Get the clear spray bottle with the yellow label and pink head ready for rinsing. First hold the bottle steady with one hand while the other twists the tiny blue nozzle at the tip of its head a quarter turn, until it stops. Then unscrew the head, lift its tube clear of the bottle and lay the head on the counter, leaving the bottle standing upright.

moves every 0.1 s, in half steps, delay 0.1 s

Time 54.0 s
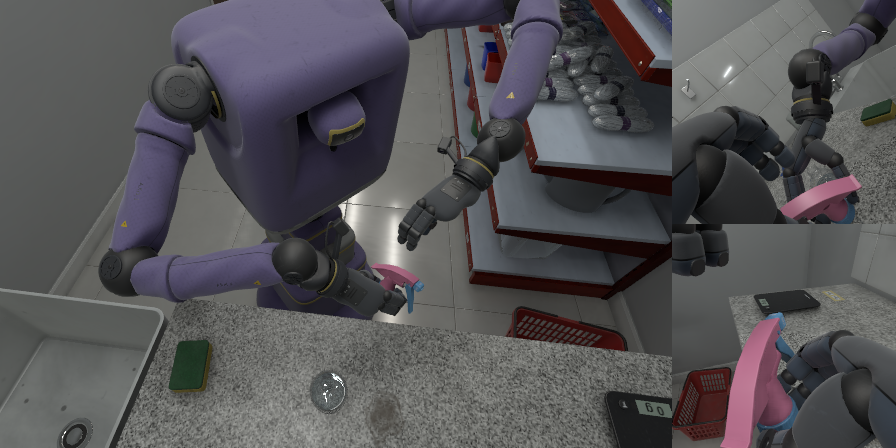C554 R520647322542580544568504427027t516521605i526564606m507564606e411626325 L537621341473593476566536566046t517491606i526429607m507429607e587556431

L567480580516500484500
L563480575516500484500e497454558
L555482566513500485500e504472553
L546486553511500488500e511488545
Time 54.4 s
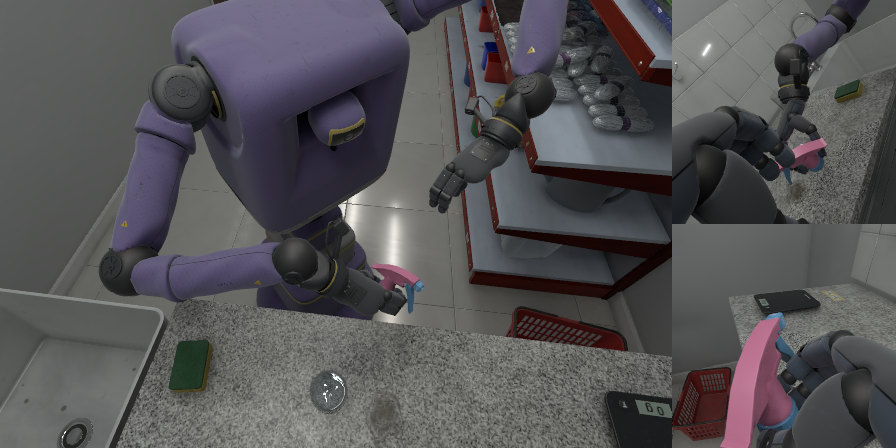C554 R520647322542580544568504427027t516521605i526564606m507564606e411626325 L554617359486598487570519569046t517491606i526429607m507429607e588546445

L532490537508500491500e508496530
L513494517
L502496505
hold
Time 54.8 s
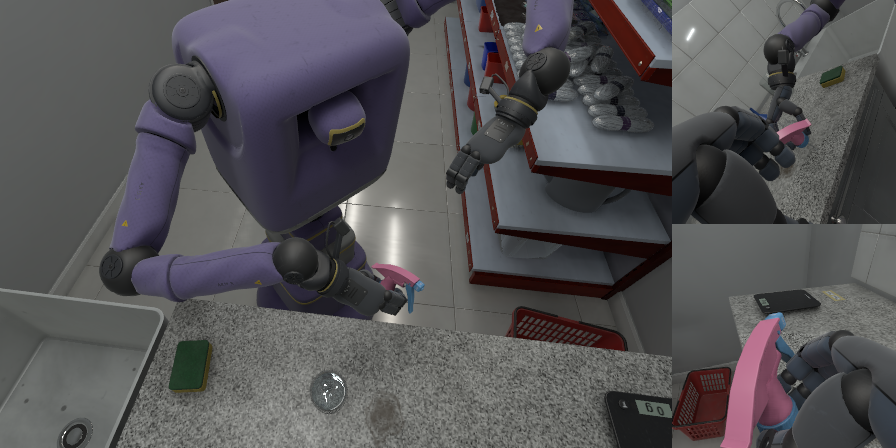C554 R520647322542580544568504427027t516521605i526564606m507564606e411627325 L558615364490599490570514570046t517491606i526429607m507429607e589546449

hold
R507502495487494506500
R516510484474488513500
R525516475464482519500
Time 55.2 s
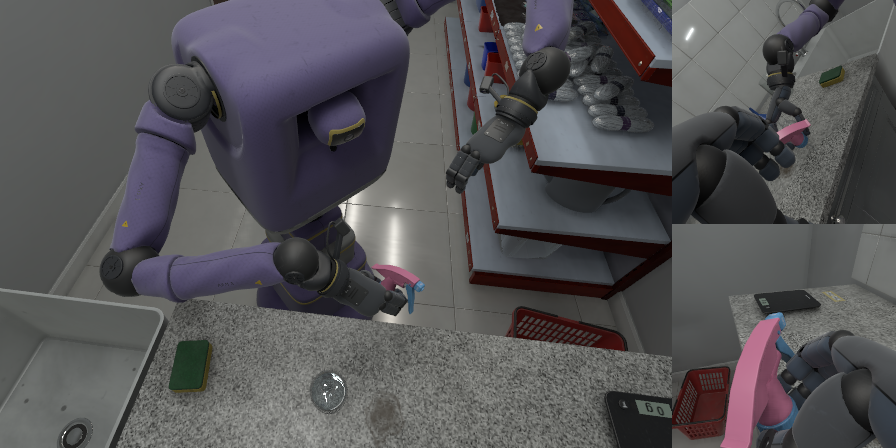C554 R521648321538584540570502429027t516521605i526564606m507564606e414626324 L558615364490599491570513570046t517491606i526429607m507429607e589545449

R530520471455480523500
R532522468449478524500t503512497i500491498
R533526466449476524500t503514497i500490498m500495499
R533528466448476526500t503515496i500489497m500494499
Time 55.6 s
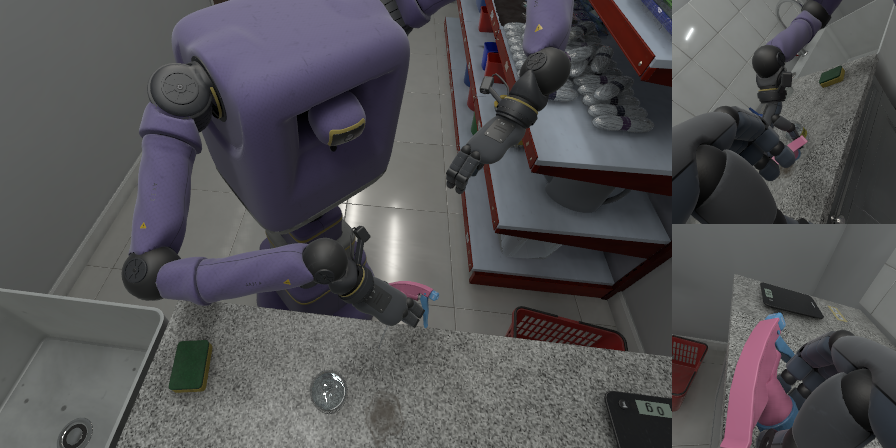C554 R527653313517598513581494442027t517521605i526564606m507564606e427623321 L558616364490599491570514570046t517491606i526429607m507429607e589545449

R534530464448476526500t502516496i500488497
R535532462448474526500
R538536462447474525500
R538538462448476523500
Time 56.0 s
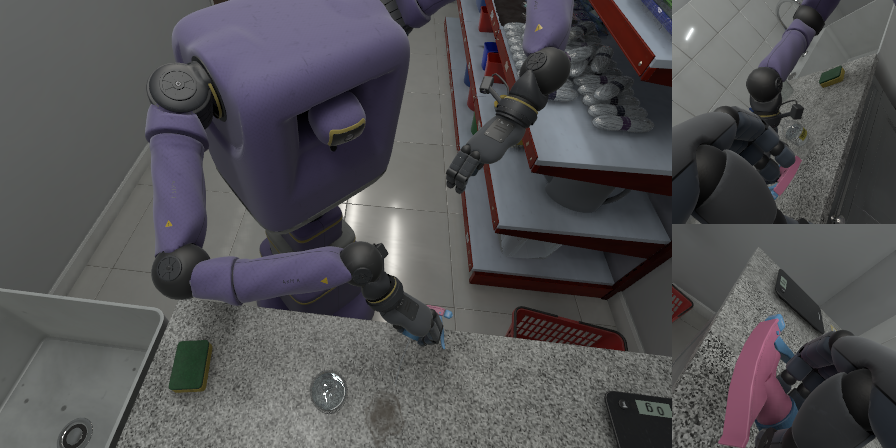C554 R535662302495596472593494464027t517521605i526563606m507563606e440622322 L558616364490599491570514570046t517491606i526429607m507429607e589545449

R535542462450476522500e558496512
R530550467459480520500
R522558473466484515500
R511560488481490510500
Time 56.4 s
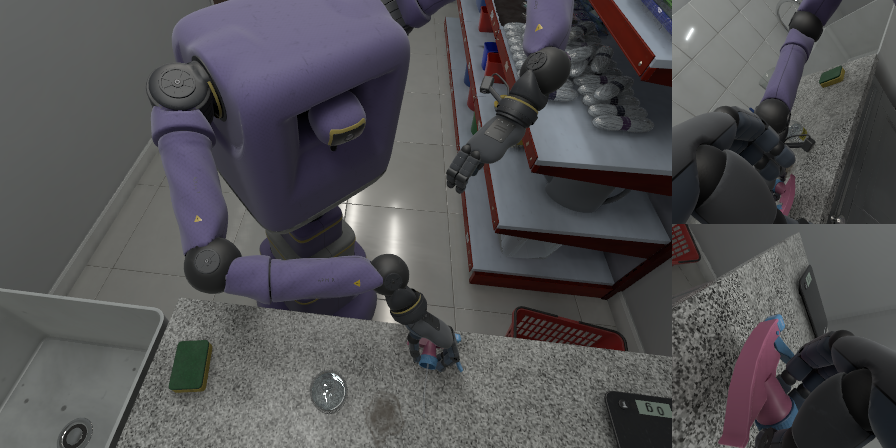C554 R541671293488583445598500478027t517521605i526563606m507563606e451623325 L558615364490599491570514570046t517491606i526429607m507429607e589545449

R504552498
R498538503498500499500t501513497i500490497m500495499
R496524502t501511498i500492498m500496499
R498512503
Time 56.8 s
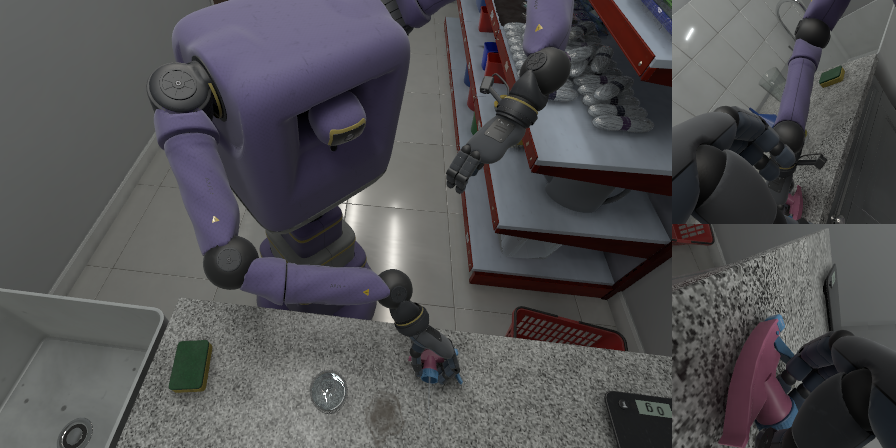C554 R542681292487578439598502481027t516521605i526563606m507563606e453627328 L558615364490599491570514570046t517491606i526429607m507429607e589545449

Rt502512497
Rt503514497i500491498m500495499
Rt503516496i500489497
Rt503512497i500491498m500496499
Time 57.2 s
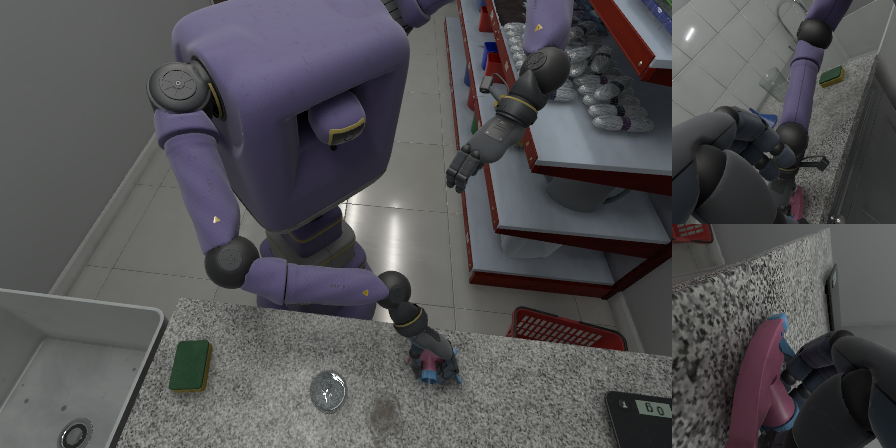C554 R542682292487578439598501481027t515521605i526563606m507563606e453627328 L558616364490599491570514570046t517491606i526429607m507429607e589545449

Rt501504499i500497499m500499499
Rt500499500i500501500m500501500
Rt500497500i500504500m500504500
Rt501495500i500505500m500505500
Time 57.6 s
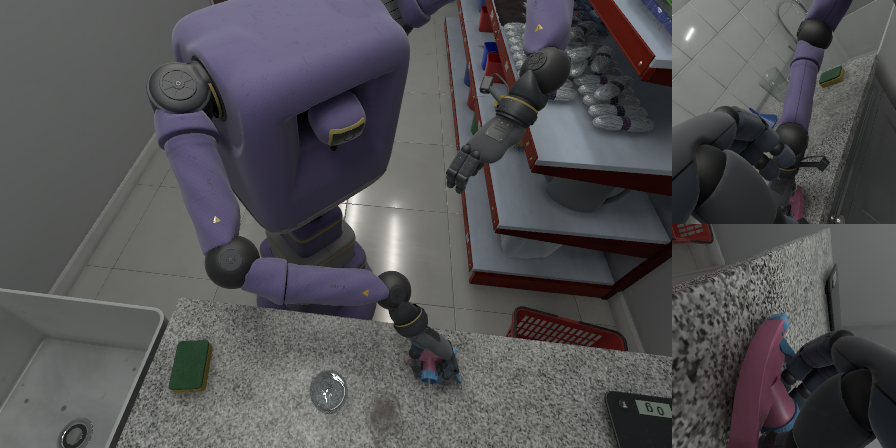C554 R542682292487578439598501481030t515519605i526564606m507564606e453628328 L558616364490599491570514570046t517491606i526429607m507429607e589545449

Rt502487500i500512500m500512500
Ri500513500
Rt501492500i500512500m500506500
R497500501502500501500t500498500i500509500
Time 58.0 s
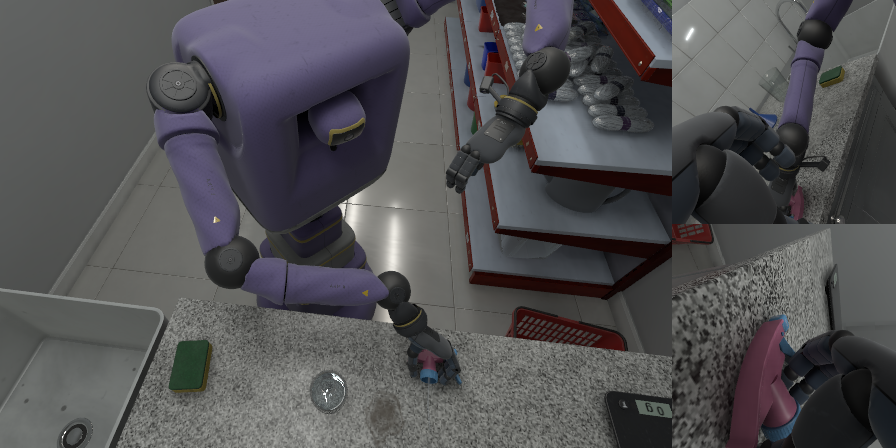C554 R542682292487578439598501481050t516508605i526573606m507573606e453628328 L558615364490599491570514570046t517491606i526429607m507429607e589545449

hold
hold
hold
hold
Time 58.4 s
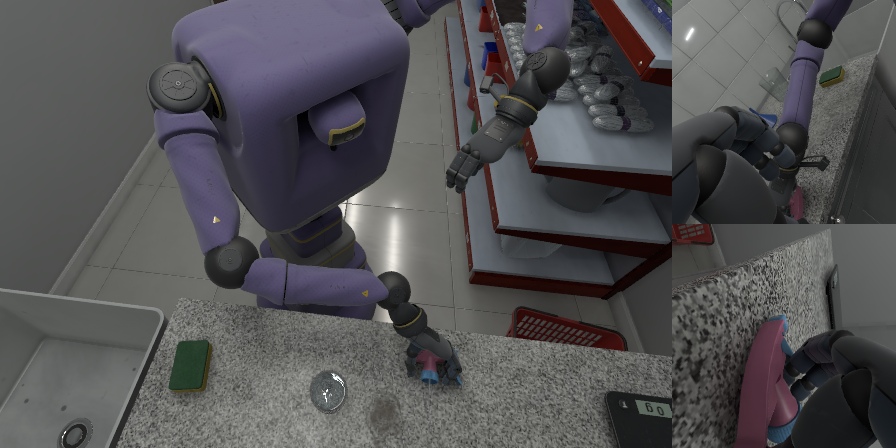C554 R542682292487579439598501481052t516507605i526575606m507575606e453628328 L558615364490599491570514570046t517491606i526429607m507429607e589545449

hold
hold
Ri500505501
R498498503
